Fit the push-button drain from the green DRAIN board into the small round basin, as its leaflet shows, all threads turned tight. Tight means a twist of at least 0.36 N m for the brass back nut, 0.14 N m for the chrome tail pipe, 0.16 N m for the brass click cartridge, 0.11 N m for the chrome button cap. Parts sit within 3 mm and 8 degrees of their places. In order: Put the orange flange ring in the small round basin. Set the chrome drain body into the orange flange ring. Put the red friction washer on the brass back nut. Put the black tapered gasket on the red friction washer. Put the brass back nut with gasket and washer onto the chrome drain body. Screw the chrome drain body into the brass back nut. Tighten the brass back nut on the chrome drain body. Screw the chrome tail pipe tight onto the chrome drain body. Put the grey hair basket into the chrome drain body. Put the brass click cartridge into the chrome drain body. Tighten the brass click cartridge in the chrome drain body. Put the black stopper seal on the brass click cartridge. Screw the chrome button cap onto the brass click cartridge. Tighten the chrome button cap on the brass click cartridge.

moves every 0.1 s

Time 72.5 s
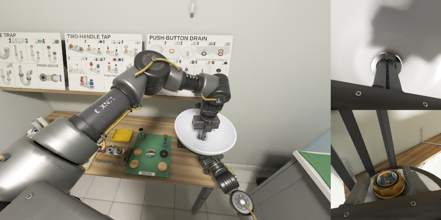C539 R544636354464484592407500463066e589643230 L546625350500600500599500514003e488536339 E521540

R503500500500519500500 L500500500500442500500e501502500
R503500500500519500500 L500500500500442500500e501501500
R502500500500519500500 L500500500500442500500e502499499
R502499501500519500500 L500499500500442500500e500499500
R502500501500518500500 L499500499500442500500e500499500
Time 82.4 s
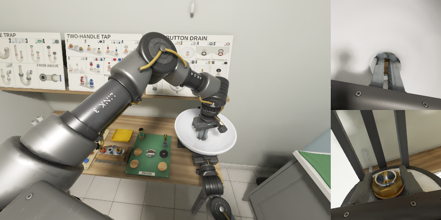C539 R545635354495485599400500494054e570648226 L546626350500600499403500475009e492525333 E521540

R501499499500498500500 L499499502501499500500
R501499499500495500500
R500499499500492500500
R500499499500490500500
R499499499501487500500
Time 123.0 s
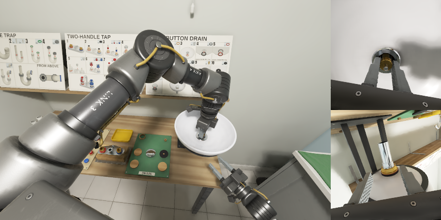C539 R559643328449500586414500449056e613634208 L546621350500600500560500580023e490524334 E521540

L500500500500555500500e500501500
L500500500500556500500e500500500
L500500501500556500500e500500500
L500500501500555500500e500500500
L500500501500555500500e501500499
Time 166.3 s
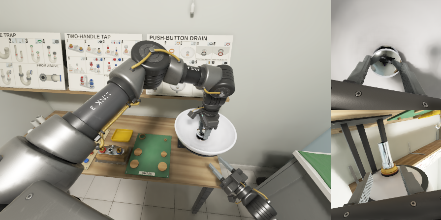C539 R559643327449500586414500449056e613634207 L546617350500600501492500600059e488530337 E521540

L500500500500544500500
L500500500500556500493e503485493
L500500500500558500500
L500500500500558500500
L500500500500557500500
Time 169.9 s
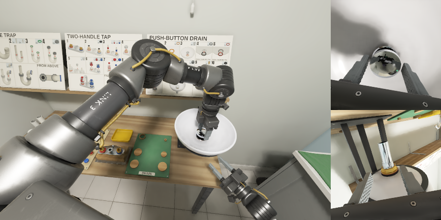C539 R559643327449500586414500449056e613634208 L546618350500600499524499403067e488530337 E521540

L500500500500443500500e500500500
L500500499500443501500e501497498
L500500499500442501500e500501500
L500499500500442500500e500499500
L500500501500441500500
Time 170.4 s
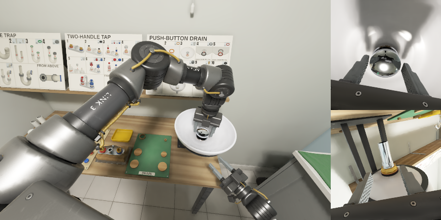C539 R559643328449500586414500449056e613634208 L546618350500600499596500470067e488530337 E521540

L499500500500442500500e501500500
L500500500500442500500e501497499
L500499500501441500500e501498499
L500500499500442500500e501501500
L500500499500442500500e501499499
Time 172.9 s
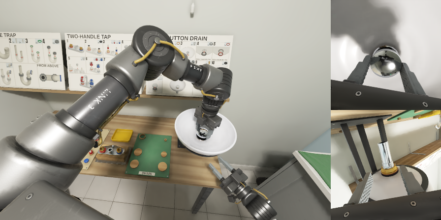C539 R560643327449500586414500449056e613634207 L546618350500600500544500410059e490522333 E521540

L501500500500558500500e502500499
L501500500500558500500e501501500
L501500500500558500500e500501500
L501500500500558500500e500499499
L501500500500558500500e500499499
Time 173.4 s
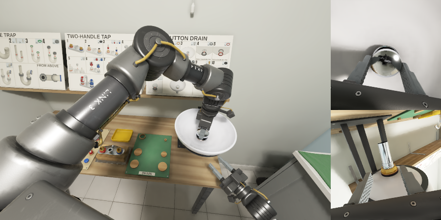C539 R560643327449500586414500449056e614634207 L546618350499600500446500416059e491522333 E521540

L500500500500558500500e500500500
L500500500500554500510
L500500500499536500508
L500500499500512500500
L500500499500481500500
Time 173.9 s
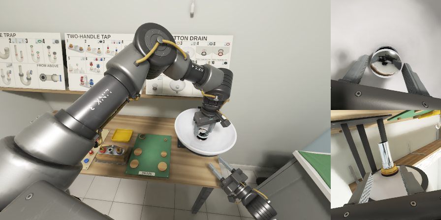C539 R559643327449500586414500449056e613634208 L546618350499600500404499473068e491521332 E521540

L500500500500456500500
L500500501500444500500
L500500501500443500500
L500500500500442500500
L500500499500442500500
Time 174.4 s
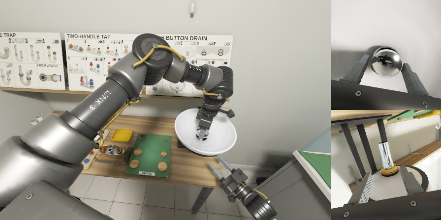C539 R559643327449500586414500449056e613634207 L546618350500600499463499407067e489527335 E521540

L499500500500442500500
L499500500500442500500e498507504
L500500500500442501500e500502500
L500500499500443501500e501500499
L500500499501442500500e500500500
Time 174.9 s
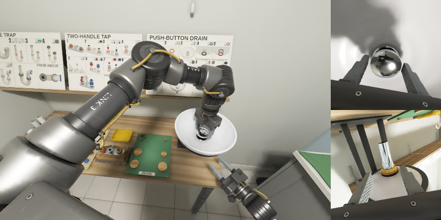C539 R559643327449500586414500449056e614634207 L546618350500600499561499420067e488531337 E521540

L500500500501442500500e498499501
L500500500500443500500e499501501
L500500500500442500500e500500500
L500500500500442500500e501499499
L500500500500442500500e500500500
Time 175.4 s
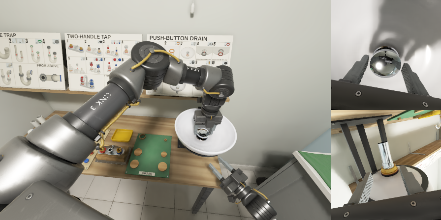C539 R559643327449500586414500449056e613634207 L546618350500600500599499511067e488531337 E521540

L500500500500442500500e500500500
L499500500500441500500e501498499
L499500500500442500500e501501500
L500500500500443500500e501499499
L500500500500443500500e501498499
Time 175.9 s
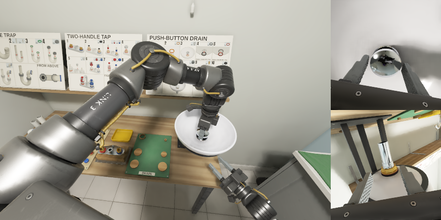C539 R559643327449500586414500449056e613634207 L546618350500600501541499591067e488531337 E521540

L500500500500442500500e501499499
L500499499500442500500e500501500
L500500499500442500500e499503501
L500500500500442500500e500501500
L499500500500446500500
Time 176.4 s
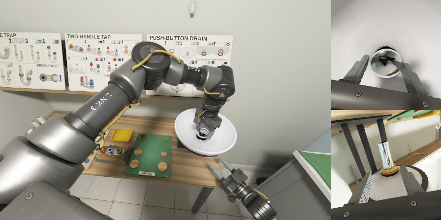C539 R559643327449500586414500449056e613634207 L546618350500600501443499582067e488531337 E521540

L499499500500465500500
L500500500
hold
L500500500500500500500
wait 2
L500500500500501500485
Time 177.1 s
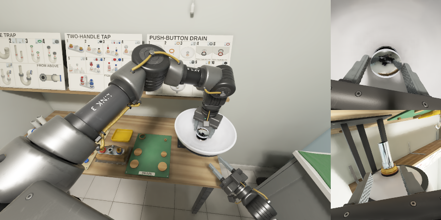C539 R559643327449500586414500449056e613634207 L546618350500600500420499560067e488532338 E521540

L500500500500505500500
L500500500500524500500
L500500500500544500500e501488496
L500500500500556500500
L500500500500557500492
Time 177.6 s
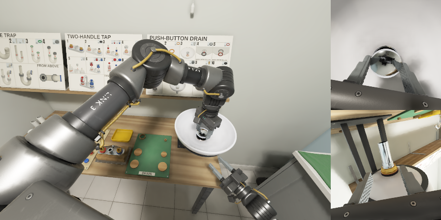C539 R560643328449500586414500449056e613634208 L546618350500600501461499592059e489529336 E521540

L500500500500558500500e502485493
L500500500500559500500
L500500500500558500500
L500500500500558500500
L500500500500558500500e501496498
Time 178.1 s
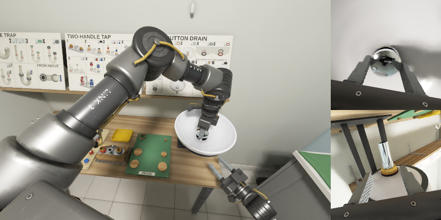C539 R559643328449500586414500449056e613634208 L546618350501600500560499580059e490522333 E521540

L500500500500557500500e500500500
L500500500500557500500e500500500
L500500500500558500500e500501500
L500500500500559500500e500502501
L500500500500558500500e501501500
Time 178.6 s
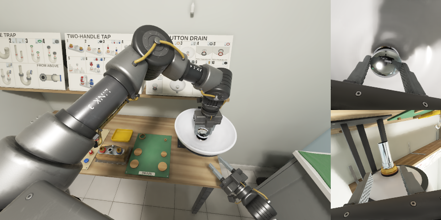C539 R559643327449500586414500449056e613634208 L546618350501600500600499490059e490522333 E521540

L500500500500558500500e502500499
L500500500500558500500e501501500
L500500500500558500500e501501500
L500500500500555500500e502500499
L501500500500544500500e501501500
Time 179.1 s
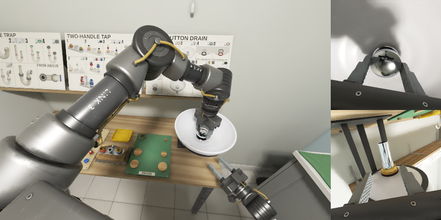C539 R560643327449500586414500449056e614634207 L546618350500600500543500410059e490522333 E521540

L501500500500530500500
L501500500500523500500
L501500500500521500500
L501500500500521500500e499502501
L501500500500521500500
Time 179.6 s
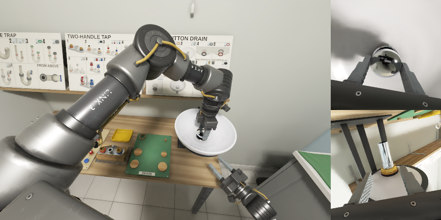C539 R560643328449500586414500449056e613634208 L546618350500600500499500400059e491522332 E521540

L501500500500520500500
L501500500500520499500e499501501
L501500500500521500500e498504503
L501500500500520500500
L501500500500516500500
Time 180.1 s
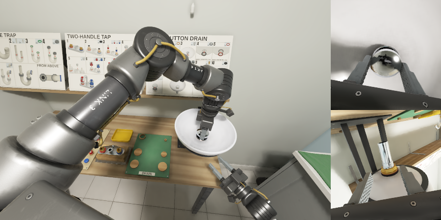C539 R560643327449500586414500449056e614634207 L546618350499600500464500407059e491523333 E521540

L501500500500511499500
L500500500500497500500
hold
hold
hold
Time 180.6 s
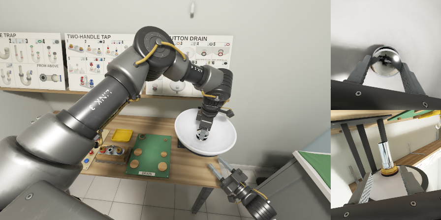C539 R560643327449500586414500449056e613634207 L546618350499600500461500408059e491522333 E521540

hold
L500500500500506500500
L500500500500513500500
L500500500500513500500e500502501
L500500500500508500521
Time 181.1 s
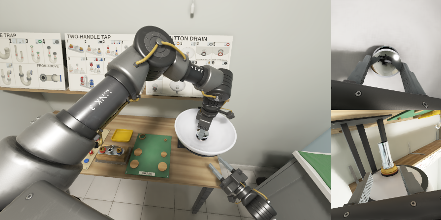C539 R559643327449500586414500449056e613634208 L546618350499600500450500413059e491522333 E521540

hold
hold
hold
L500498499
L500489500
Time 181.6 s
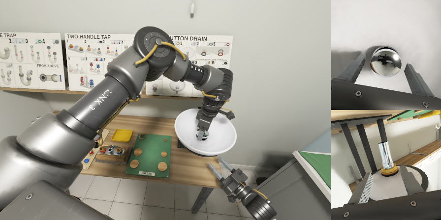C539 R559643327449500586414500449056e613634207 L546618350499600500447500415080e490523333 E521540

L500478499
L498467496
L496462492
L494461488
L493465485
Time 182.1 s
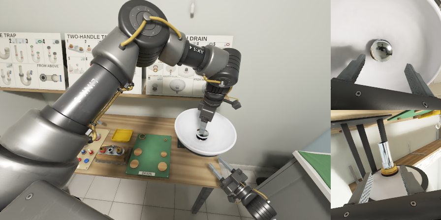C539 R559643327449500586414500449056e613634208 L544601347500600500447500415080e487512330 E521540

L494472487
L495479490
L497488495
hold
L500500500
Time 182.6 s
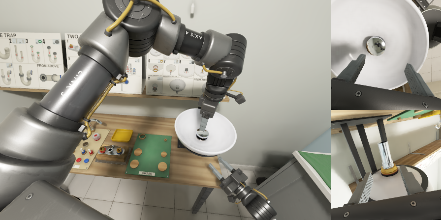C539 R559643327449500586414500449056e613634208 L543593343499600500448500415080e483505327 E521540

hold
hold
hold
hold
hold
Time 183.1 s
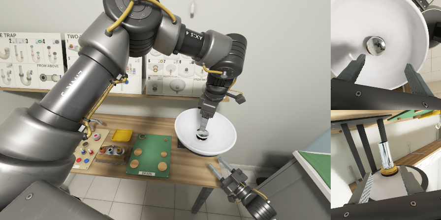C539 R559643327449500586414500449056e613634207 L543593343499600500448500415080e483505327 E521540

hold
hold
hold
hold
hold
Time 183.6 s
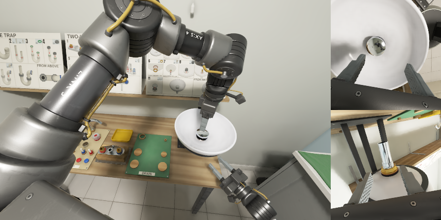C539 R559643327449500586414500449056e613634207 L543593343499600500448500415080e483505327 E521540

done
